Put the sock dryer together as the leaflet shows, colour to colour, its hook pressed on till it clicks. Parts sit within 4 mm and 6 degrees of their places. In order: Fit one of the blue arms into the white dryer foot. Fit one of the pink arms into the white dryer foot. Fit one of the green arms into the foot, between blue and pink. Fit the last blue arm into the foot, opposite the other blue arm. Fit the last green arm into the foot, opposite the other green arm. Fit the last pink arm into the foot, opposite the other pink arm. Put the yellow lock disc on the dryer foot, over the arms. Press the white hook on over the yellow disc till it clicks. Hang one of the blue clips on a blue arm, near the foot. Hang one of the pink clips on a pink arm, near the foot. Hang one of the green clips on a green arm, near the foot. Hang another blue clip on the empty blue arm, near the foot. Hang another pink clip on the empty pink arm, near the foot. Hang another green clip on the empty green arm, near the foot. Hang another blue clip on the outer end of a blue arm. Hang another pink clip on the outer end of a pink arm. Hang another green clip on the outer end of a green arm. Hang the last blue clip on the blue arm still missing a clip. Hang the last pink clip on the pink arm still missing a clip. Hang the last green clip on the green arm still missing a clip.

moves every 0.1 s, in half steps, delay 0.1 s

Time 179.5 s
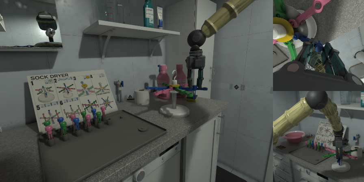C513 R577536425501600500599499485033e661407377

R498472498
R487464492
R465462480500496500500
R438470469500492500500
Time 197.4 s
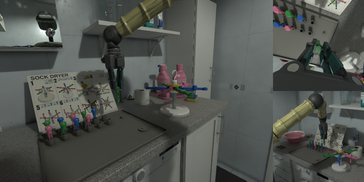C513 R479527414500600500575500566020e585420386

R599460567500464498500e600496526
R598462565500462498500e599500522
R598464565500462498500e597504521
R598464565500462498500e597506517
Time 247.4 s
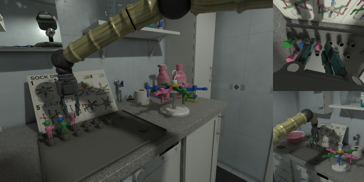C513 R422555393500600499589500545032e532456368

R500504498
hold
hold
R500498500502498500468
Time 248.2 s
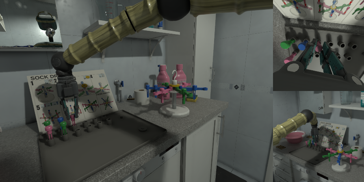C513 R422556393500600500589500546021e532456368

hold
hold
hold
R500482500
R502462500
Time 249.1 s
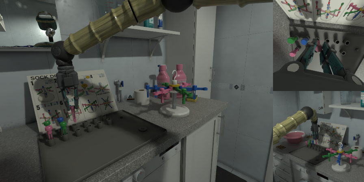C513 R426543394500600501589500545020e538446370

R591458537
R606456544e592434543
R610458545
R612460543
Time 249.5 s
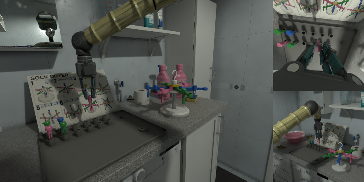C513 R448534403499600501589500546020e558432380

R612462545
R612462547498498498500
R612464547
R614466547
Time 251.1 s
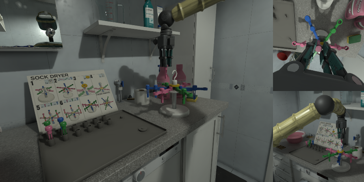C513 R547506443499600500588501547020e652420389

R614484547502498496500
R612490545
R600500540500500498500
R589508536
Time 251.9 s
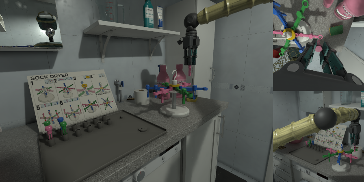C513 R583509457499600500588501548020e677432385

R502514500
R500506498
hold
hold
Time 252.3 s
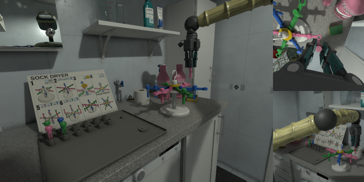C513 R583511458500600500588500548020e677433385

hold
hold
hold
hold
R498498496
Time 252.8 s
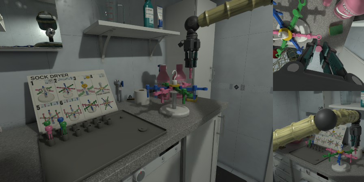C513 R583511458500600500588500548020e677433385

hold
hold
hold
R495504505
R491512509502500500500
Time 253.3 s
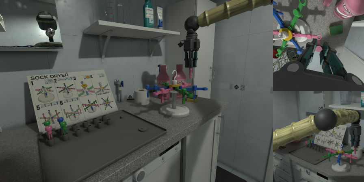C513 R583511458500600500588500548020e677433385

R491522509
R495528505502500502500
R496536500
R500544498
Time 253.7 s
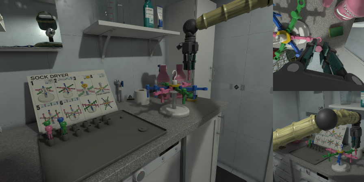C513 R582517460499600501588500548020e675434387

R500552498
R498554498
R498550498
R500542498
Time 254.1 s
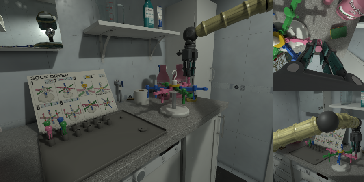C513 R582528460499600501588500548020e674437389

R500530498
R498520498
R498516496
R496510498
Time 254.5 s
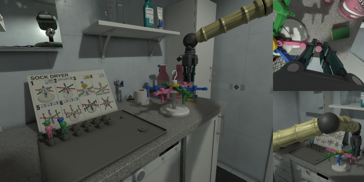C513 R582535460499600501588500548020e673439390

R498504498
hold
R498498496
hold
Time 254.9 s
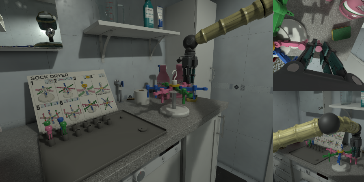C513 R582536460499600501588500548020e673439390

R498498496500498500512
hold
hold
hold
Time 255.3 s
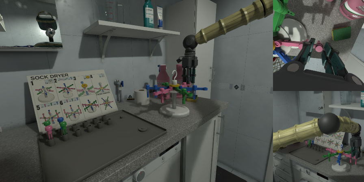C513 R581536459499600501587500548033e673439390

R498494500
R496480500
R490464497
R467460490
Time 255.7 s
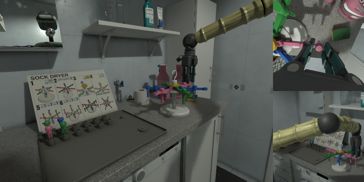C513 R581532460499600501587500548033e673438389

R438468483
R404478475
R385486465
R378492458500502500500
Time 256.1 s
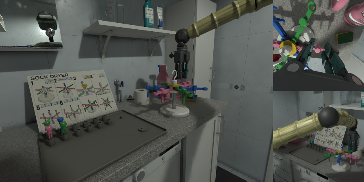C513 R562527455500600501588500548033e658431392

R379496452
R381500448
R383504446
R382504444
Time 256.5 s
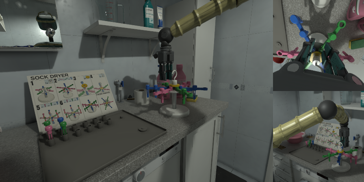C513 R536527444500600501588499547033e637426394

R384506441
R384506437
R388508437
R390508437498502500500
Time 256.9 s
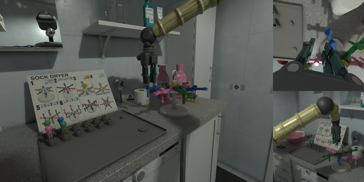C513 R510529431500600501588499547033e615423394

R389508435
R389510433
R391512431e403500477
R391510432e402502473
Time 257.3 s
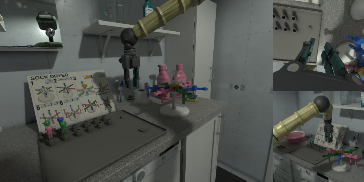C513 R486531417501600500589499546033e592424390

R391512431500500502500e404508471
R395512430
R395514428
R393514428500502502500
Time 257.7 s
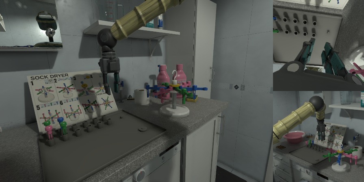C513 R462534402500600500589500546033e570427384

R395518428
R397520428
R399522430
R403524433
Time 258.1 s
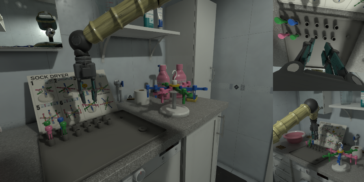C513 R439539386500600500589500546033e549434374

R410528434
R425532447e430538454
R445530462
R469526480
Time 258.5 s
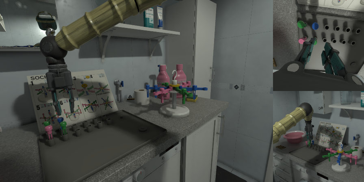C513 R422545374501600500589499546033e534443365

R487522492
R498514498
R500506500
hold
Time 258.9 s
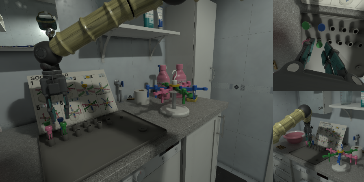C513 R421549373500600500589500546033e532445364

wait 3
R500500500
hold
R502502502
hold
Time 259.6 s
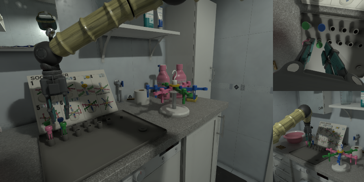C513 R421549373500600500589500546033e532445364

hold
hold
R502512500
R504524502
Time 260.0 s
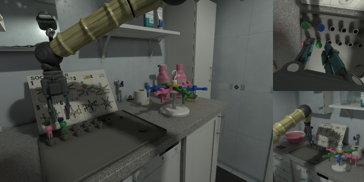C513 R421549373500600500589500546033e532446364

R502530502
R500526502
R500518500
R500508500
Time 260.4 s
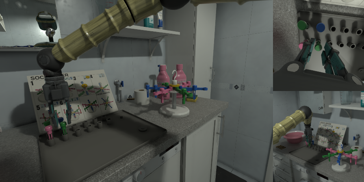C513 R421556374500600500589500546033e531449365

hold
hold
R500500500500500500468
hold
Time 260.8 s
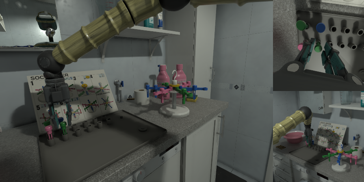C513 R421556374500600500589500546031e531449365

hold
hold
hold
hold
R502482498
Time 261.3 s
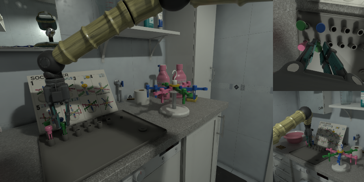C513 R421556374500600500589500546021e531449365

R502464498
R502446500
R510440501
R535440506500496498500
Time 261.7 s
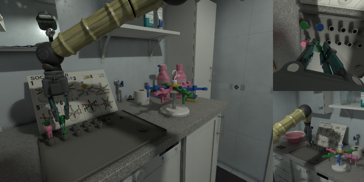C513 R422546374500600501589500546021e534443365

R566442510498490498500e560434527
R590446515498486500500e581428539
R607448517500482500500
R613454517500478498500
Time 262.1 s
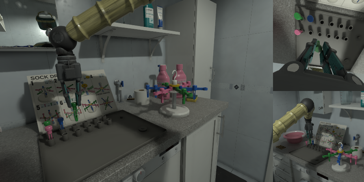C513 R441534377499600501584500554021e551428373

R615458518498476496500
R617462520498474496500
R617464518498472498500
R619466518500470498500
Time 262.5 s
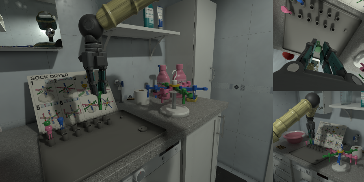C513 R466526381499600500572500570021e576418381

R619466518500470498500
R617468518500468498500
R617470520500466498500
R619470520500468496500
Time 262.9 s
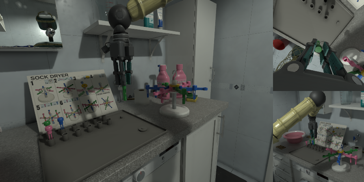C513 R491518385499600501553500585021e603413387

R619470520500468496500
R619472518500468498500
R619474518500468498500
R619474520500470496500
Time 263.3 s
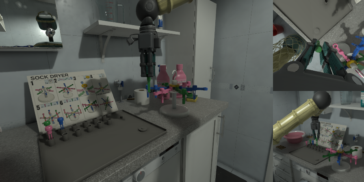C513 R517512389499600501531500595021e632415389

R619476520500472496500
R617480518500474498500
R613484517500478498500
R603488516500480496500
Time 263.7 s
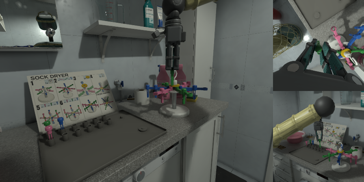C513 R543507393499600500512500599021e661422387

R588494514500484496500
R570504510500490496500
R553510508500492498500
R535514506
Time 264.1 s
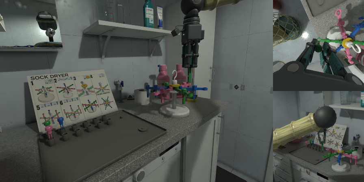C513 R559508395499600500503500600021e678432385

R521514504500498498500
R506510501
R500506498
R500502498
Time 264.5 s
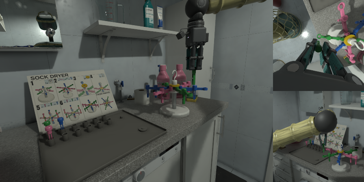C513 R561510396500600500502500600021e680434384

hold
hold
hold
R498500498
hold
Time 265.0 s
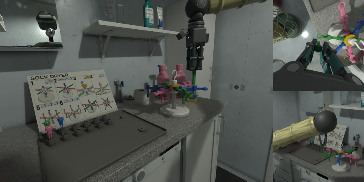C513 R562510396500600500502500600021e680434384

hold
R498500496
hold
R498498498
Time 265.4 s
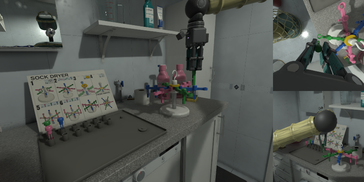C513 R561510395500600500502500600021e680434384

hold
hold
R490508499500500502500
R480516500502500504500
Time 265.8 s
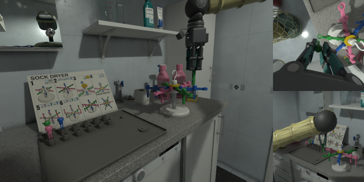C513 R561511395499600500502500600021e679434385

R482524500
R488532499500500502500
R494540501
R498546500500500502500
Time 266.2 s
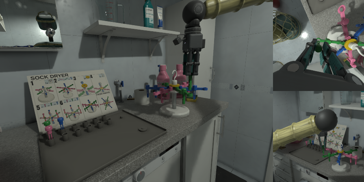C513 R558518396498600501502500600021e676434387

R500552498
R500554498
R500550498
R500540500
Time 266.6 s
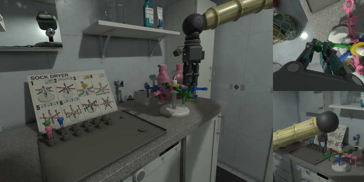C513 R558529396498600501502499600021e674437389

R500530500
R500522498
R500516498
R500510498
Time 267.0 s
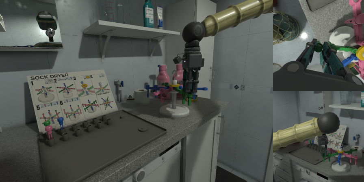C513 R558535396498600501502499600021e673438390

R500504498
hold
hold
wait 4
R500498500500500500511
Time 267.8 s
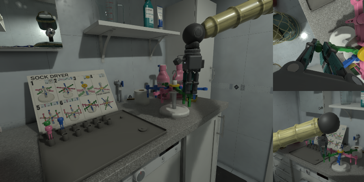C513 R558536396498600501502499600021e673439390

hold
hold
R500500498
R500490498
R498474498
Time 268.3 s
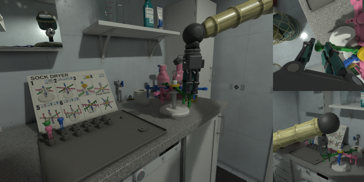C513 R558536396498600501502499600033e673439390

R481462496
R457464495500502500500
R425472495500506500500
R396482490500510498500e387452518
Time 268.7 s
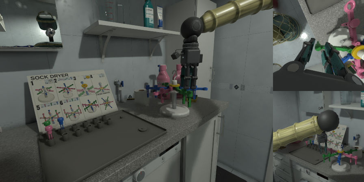C513 R552528395497600501504499600033e664432390

R382492488500512498500
R378498488500514500500
R376502489500516502500
R376506489500518502500
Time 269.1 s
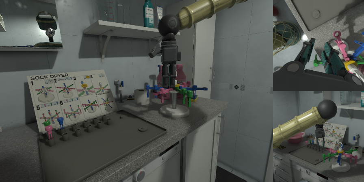C513 R526527394499600501513499599033e634423393

R376508489500520502500
R376510491500520502500
R376510491500520502500
R378512490500520502500
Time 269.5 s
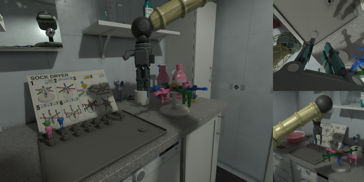C513 R499529392500600501528499596033e606422392

R376512489500520502500
R376514489500520502500
R376514491500520502500
R378516492500520502500
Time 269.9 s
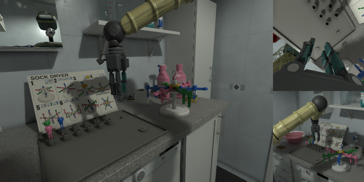C513 R472532389500600500542500591033e579426387

R378518490500520502500
R378520490502520502500
R378522492502518502500
R380522490500516502500
